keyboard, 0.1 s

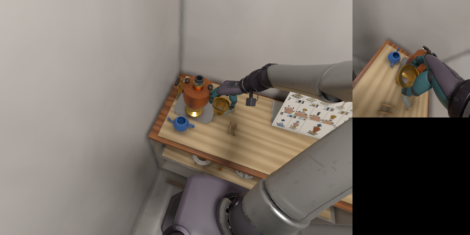R 202 591 424, 0 100 0, -89 0 45, 70, tips 15 4 125, 24 90 125, 6 89 125, -10 42 56, -22 42 51. Base. Camera 858, 0 86 51, 100 0 0

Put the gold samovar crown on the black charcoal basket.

> a7 r19 w11 x15
